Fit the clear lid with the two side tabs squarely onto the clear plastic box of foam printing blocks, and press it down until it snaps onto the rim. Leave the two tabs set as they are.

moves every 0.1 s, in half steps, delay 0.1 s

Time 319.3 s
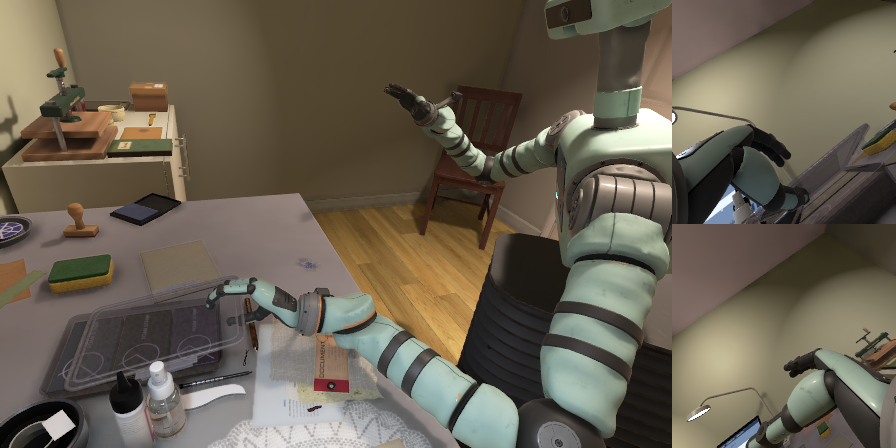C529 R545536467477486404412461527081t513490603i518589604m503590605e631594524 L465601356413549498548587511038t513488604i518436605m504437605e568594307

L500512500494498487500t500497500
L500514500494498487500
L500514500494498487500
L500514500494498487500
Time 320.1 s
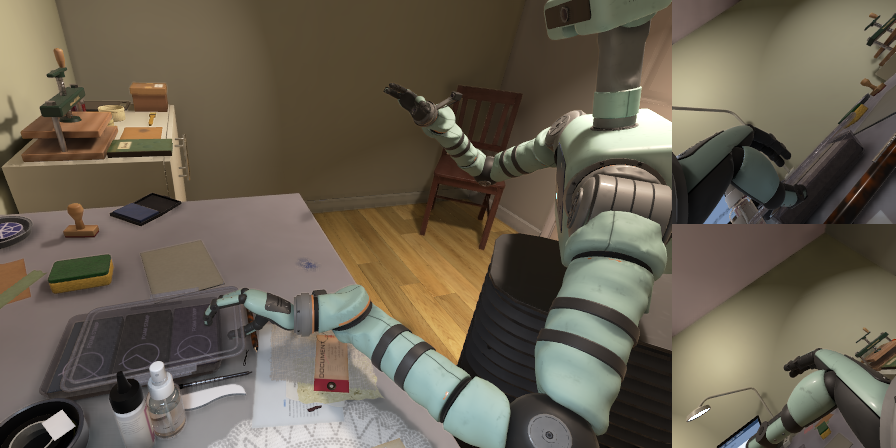C529 R545535467477486404412461527081t513490603i518589604m503590605e631594524 L464609356424564492564576507035t513485604i518436605m504437605e565593308

L500512500501500494500
L502506500
L502500500
hold
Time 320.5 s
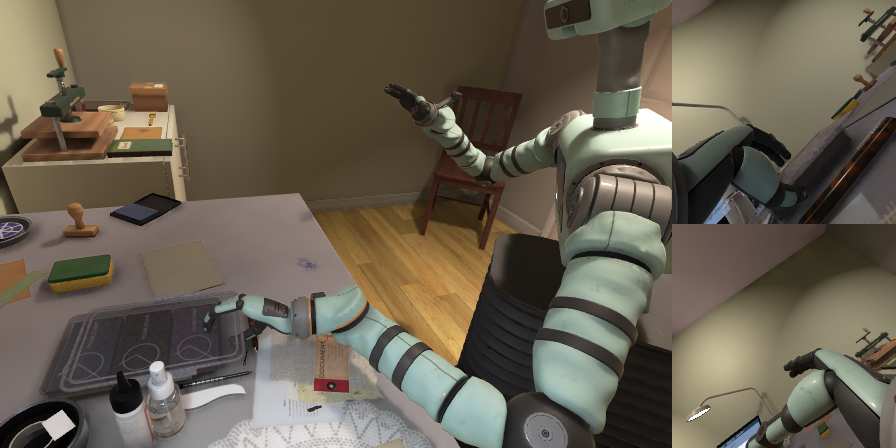C529 R545535467477486404412461527081t513490603i518589604m503590605e631594524 L464612356426567493566575507035t513485604i518436605m504437605e565593308

hold
L508484503t500503500i500497500m500497500
L515472504t500509500i500492500m500491500e497488494
L517470506500500498500t500514500i500487500m500487500
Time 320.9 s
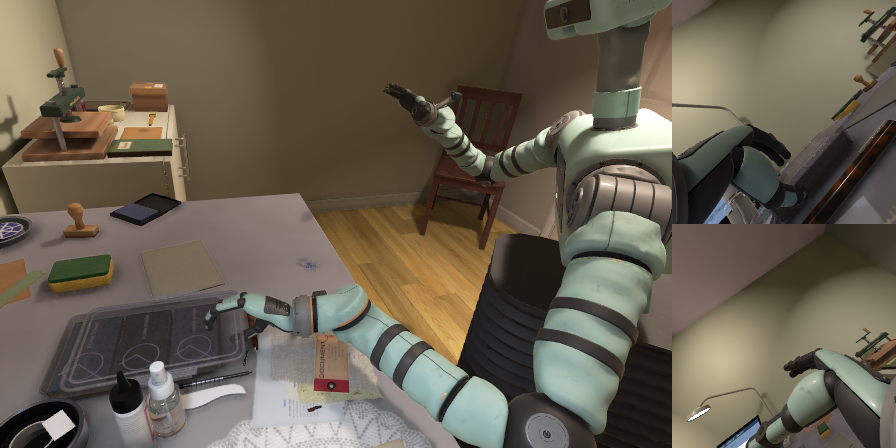C529 R545535467477486404412461527081t513490603i518589604m503590605e631594524 L466608357426567492566574507046t513490605i518431606m503431605e565592307

L515472506499500494500t500517500i500484500m500484500
L509478505501500490500t500517499i500483499m500483500
L499480506503500488500t500513499i500488499m500487500
L490482505502500482500
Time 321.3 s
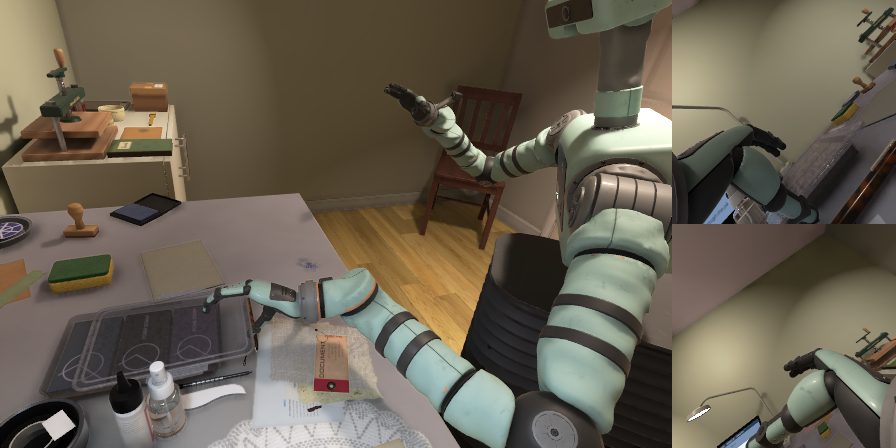C529 R545535467477486404412461527081t513490603i518589604m503590605e631594524 L467605358431572493571570508080t513508604i518412605m503413606e564590306

L486486504501500476500
L486490504503500474500
L488492503503500474500
L492494505503500474500e469472507
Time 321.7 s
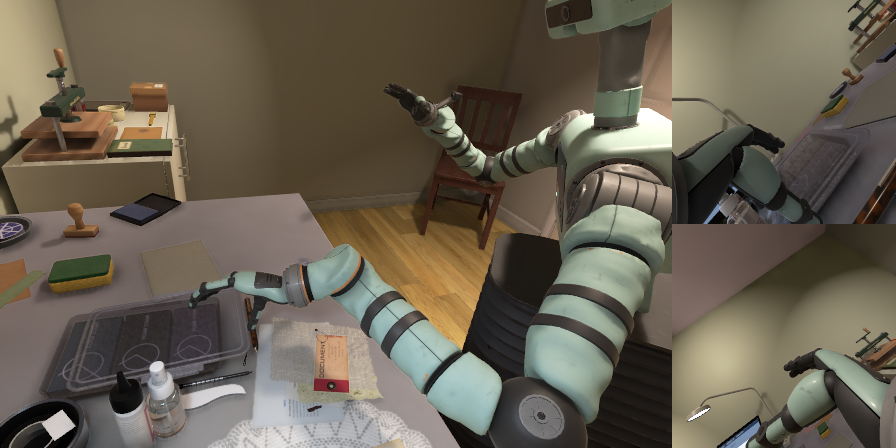C529 R545535467477486404412461527081t513490603i518589604m503590605e631594524 L464604359446584494584554509080t513511603i518413605m503411605e557585307

L494496505503500474500
L496496502502500480500
L498496504502502486500
L500496502
